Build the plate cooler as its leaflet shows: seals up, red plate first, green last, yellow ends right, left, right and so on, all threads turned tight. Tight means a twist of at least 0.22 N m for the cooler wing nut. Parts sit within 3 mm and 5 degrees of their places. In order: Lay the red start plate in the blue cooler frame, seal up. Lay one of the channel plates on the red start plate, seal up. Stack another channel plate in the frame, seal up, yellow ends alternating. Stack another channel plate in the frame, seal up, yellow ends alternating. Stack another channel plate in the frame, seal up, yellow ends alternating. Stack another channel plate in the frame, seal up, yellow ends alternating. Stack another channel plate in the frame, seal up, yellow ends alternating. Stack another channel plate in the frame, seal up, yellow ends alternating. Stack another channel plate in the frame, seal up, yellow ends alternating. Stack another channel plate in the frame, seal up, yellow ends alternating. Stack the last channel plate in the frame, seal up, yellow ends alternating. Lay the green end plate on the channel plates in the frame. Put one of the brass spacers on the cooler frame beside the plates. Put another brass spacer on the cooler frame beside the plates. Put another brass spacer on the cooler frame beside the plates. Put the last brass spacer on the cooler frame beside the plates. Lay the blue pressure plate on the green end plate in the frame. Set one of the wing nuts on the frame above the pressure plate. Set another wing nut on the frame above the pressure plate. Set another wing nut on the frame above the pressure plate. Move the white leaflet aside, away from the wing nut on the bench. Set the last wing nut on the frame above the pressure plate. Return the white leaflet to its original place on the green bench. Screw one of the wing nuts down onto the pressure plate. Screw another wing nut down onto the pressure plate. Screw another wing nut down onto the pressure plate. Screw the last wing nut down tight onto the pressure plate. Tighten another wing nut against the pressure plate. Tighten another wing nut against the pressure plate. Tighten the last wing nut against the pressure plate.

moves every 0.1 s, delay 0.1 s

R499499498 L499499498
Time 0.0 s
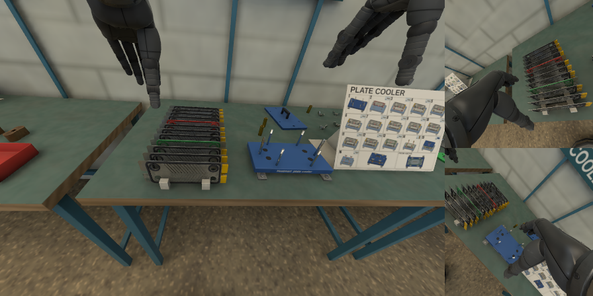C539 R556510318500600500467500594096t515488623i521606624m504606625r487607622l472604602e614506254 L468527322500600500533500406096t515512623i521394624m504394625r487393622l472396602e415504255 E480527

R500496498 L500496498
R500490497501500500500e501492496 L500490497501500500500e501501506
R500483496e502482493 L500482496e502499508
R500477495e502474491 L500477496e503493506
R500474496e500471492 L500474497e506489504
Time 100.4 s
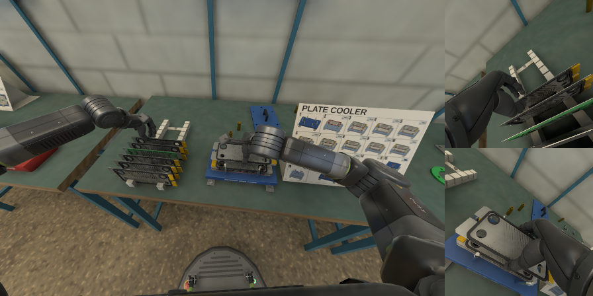C548 R520612340493600507509494599085t519499626i523603625m503595625r486596623l472599605e596587296 L423610362500600500487500401009t515464623i523441624m506440624r490460565l479461559e373557274 E497546

R501515499 L501507499t501492497i500504499m500504499r500500497l501499498
R501508499 L501503499t500503501i501499501m500499501r500500501l501500501
Lm500497501
Lt499509503i501496502r500500502l500500502
Lt499504501r500500501l500500501
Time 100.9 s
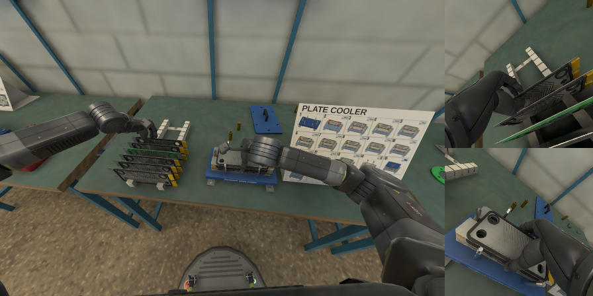C548 R520619340493600507509494599085t519499626i523603625m503595625r486596623l472599605e596591293 L423614362500600500487500401009t515464624i524441625m506441625r490460565l479461559e373558275 E497546

L501499499t500501500
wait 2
Rt499513501i500496501m500496500r500496501l500498501 Lt500497500i499505499m500502500
Rt500504500i500499500m500499500r500499500l500499500 Lt500495500i499507499m500505500
Rt500499500i500501500m500501500r500501500l500501499
Rt500499500m500501500r500501500l500503498 Lt500495500i500505500m500505500
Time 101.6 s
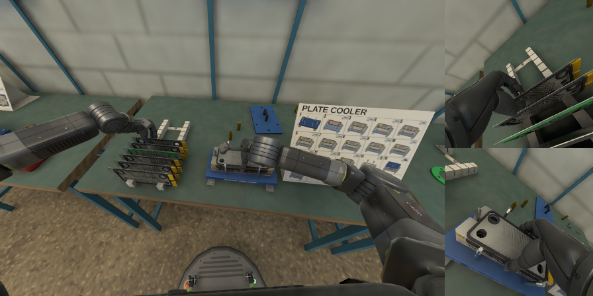C548 R520619340493600507509494599086t520499625i523603625m503596625r485597623l472598605e596591293 L423615362500600500487500401006t515464624i523444625m506442625r490460566l479461560e373558274 E497546

Rt500498500i500502499m500502500r500502500l500504498 Lt500496500i500504500m500505500
Rt500499500i500503499m500502500r500502500l500504498 Lt500501500i500499500m500505500
Rt499494499i500506497m500507500r500506500l500507496 Lt500496498i500502499m500501499
Rt498488496i499510495m501516497r501511497l500511493 Lt501487495i499505498m500503497r500500498l500500498
Rt497489496i498507496m501513497r501510497l500510493 Lt502479492i498510497m499507496r500500497
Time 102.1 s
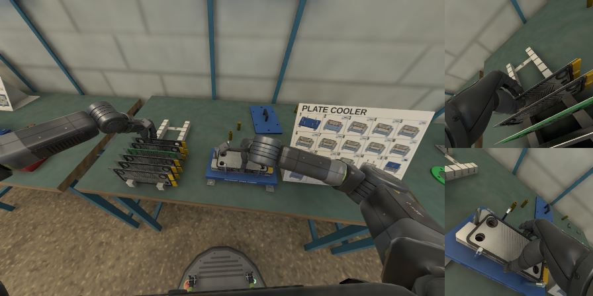C548 R520619340493600507509494599096t519493625i523608623m503602625r485602623l471605601e596590293 L423615362500600500487500401002t515463624i524446625m506446625r490460566l479461560e373558274 E497546

Rt497492496i498503498m501507497r502507497 Lt502478492i497511496m499509496l501500497
Ri499498501m501500499l500501499 Lt502480492m499509495r500500497l501499497
R501498499t499498499l500499501 Lr500500497
R501496499t501499499i500498501l501497502 L500496499i498511495r500500497l500500498
R501487499t500499500l501497503 L500491499r500500497l500500498
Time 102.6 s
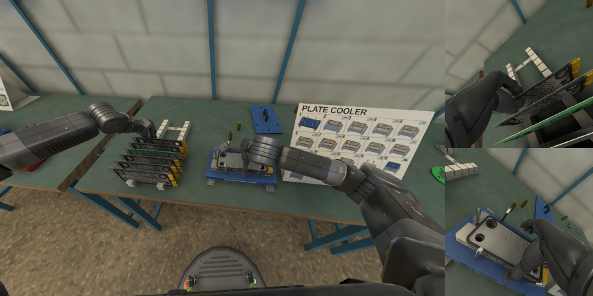C548 R520619340493600507509494599096t516484621i521612621m504611622r488611619l471612596e596590293 L423615362500600500487500401000t515460624i523447626m506446625r490460562l479460556e373558275 E497546

R500476499 L501484499e499491499
R499463499501498500500 L501475499m499508496r500499497l500499498
R498455499502496501500e499479512 L501466499
R494457501505490504500 L501457499l500499498
R489463503509484507500 L502451499499499500500m500508496r499499498l500499498
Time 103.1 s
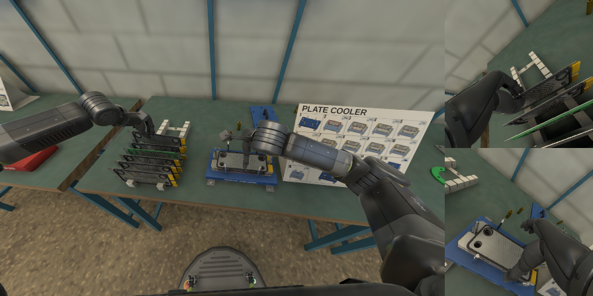C548 R519602340491599509505491600096t515483621i521611621m504611622r488611619l472609599e596582298 L423603362500600500487500401000t515460624i524447625m505446624r490459558l479459553e373553274 E497546

R484470504513477509500 L505452498498496499500
R482474505515474510500 L510459496496492497500
R481477506515472511500 L517471494493484494500i497511495r500498499e511484514
R480477507515471511500 L523481492490476492500e514484516
R480477507515471511500 L527489491488471491500e517487520
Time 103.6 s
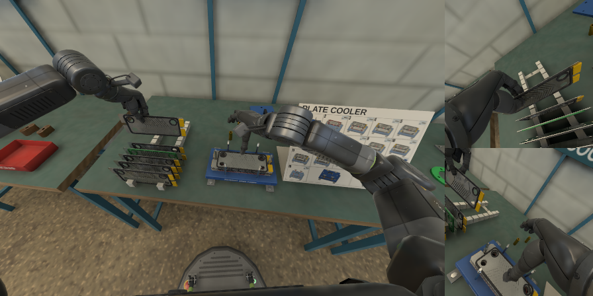C548 R509588344471593522469469590096t516483621i521611621m504611622r488611619l472609599e603581293 L427584361505600495501495400000t515460624i524447625m506446624r490458556l478458551e375546278 E497546

R480477507515472512500 L529492490488469491500e519489521
R480478507515472512500 L528494489487469491500
R480478507515473511500 L527494489488470491500
R483481507514476510500 L524495490489473491500
R484482507512479510500e487504510 L522495490490476492500
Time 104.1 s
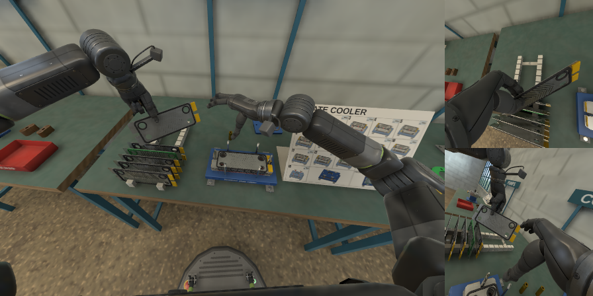C548 R497576348442578523439440552096t516483621i521611621m504611622r488611619l472609599e606579292 L442580355528594482549470419000t515460624i524447625m506446624r490457556l478458551e385541288 E497546

R484483508511480509500e473523512 L521495490490477492500
R483486507511480508500e462531513 L524494489489474491500
R483491505510481508500e460528512 L527494488488471490500
R486501503507487506500e470520507 L527495487488470491500
R489510501504493503500 L525495488489472492500
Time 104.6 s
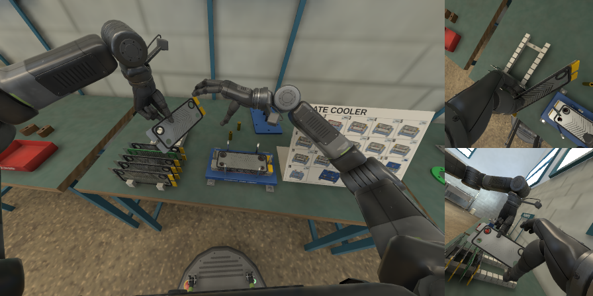C548 R488568351424564512437423514096t516483621i521611621m504611622r488611619l472609599e592588298 L456577350552584483573447457000t515460624i524446625m506446624r490457556l478458551e393539294 E497546

R493511499 L519495491492480493500
R496508499 L512497493495488495500
R498504499 L505498496497494498500
L501499498499498499500i497513495m500507497
hold
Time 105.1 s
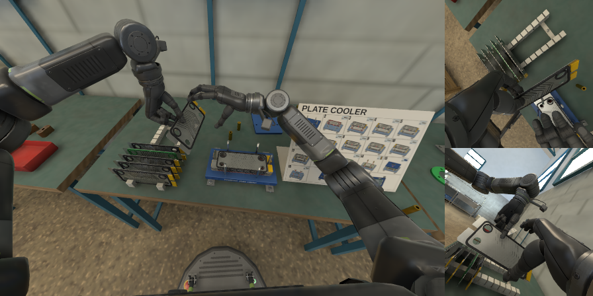C548 R484573352422562509439421508096t516483621i521611621m504611622r488611619l472609599e586593298 L465576346564577492576436491000t515460624i524446625m506446624r490457556l478458551e396540297 E497546

hold
R501499499
hold
hold
hold
R495503499500501501500
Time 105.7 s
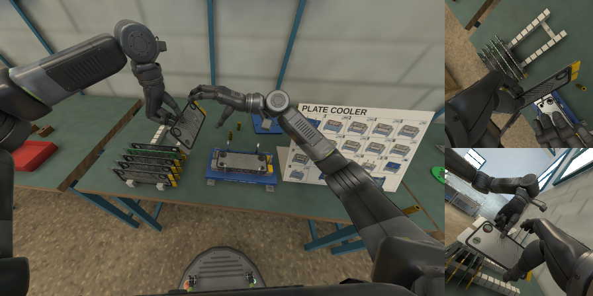C548 R484573352422562509439421508096t516483621i521611621m504611622r488611619l472609599e586593298 L465576346564576492576435491000t515460624i524447626m507446625r490457556l478458551e396540296 E497546

R490509499498502502500
R483514499497502502500
R479517500497502502500
R478518500497502502500
R481515500
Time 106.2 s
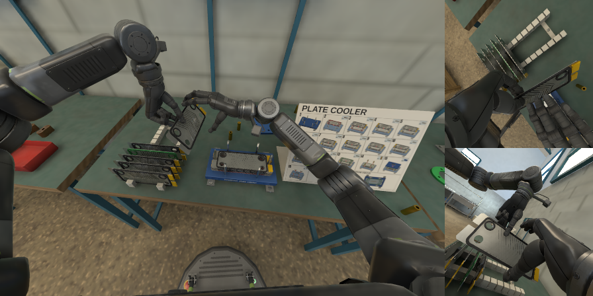C548 R477579352421560509441420512096t516483621i521611621m504611622r488611619l472609599e582597298 L465576346564576492576435491000t515460624i524447626m507446625r490457556l478458551e396540296 E497546

R486510500
R491506500
R496503500
R499500499
hold
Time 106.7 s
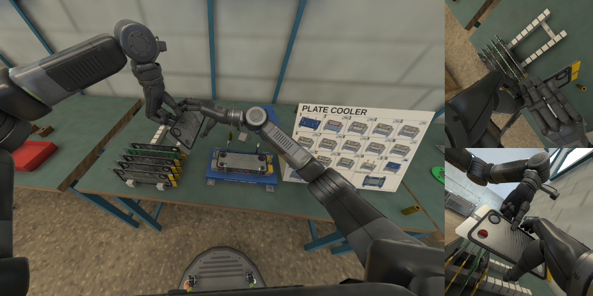C548 R470584353420559509442420514096t516483621i521611621m504611622r488611619l472609599e576600298 L465576346564576492576435491000t515460624i524447626m507446625r490457556l478458551e396540296 E497546

hold
Rt500505502i500497502m500495502r500492502l499497502 L500499499
Rt500507503i501492503m499492502r499492502l498497502
Rt501510503i502492503m499492501r497492502
Rt502516504i502492502m499492501r497492502l499498502
Rt502516504i501492502m499492501r499492501l500498502
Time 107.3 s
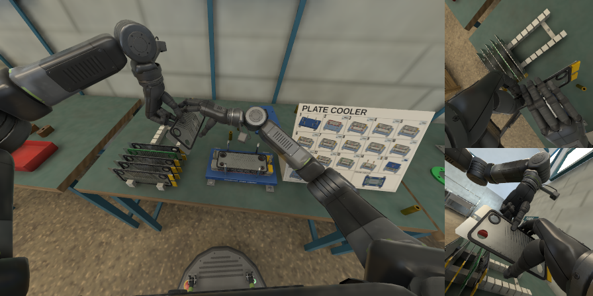C548 R470584353420559509442420514096t516489623i522604624m504604624r486604621l471606601e576600298 L464576346564576492576435491000t515460624i524447626m507446625r490457556l478458551e396540296 E497546

Rt502515503i500492502m500493501r500492501 Li497514494
Rt502516502i499492502m500493501r501492501l501496502
Rt502519502m500493501
Rm500493500r500492501
Rt500518502m501492500r500493501l501498501
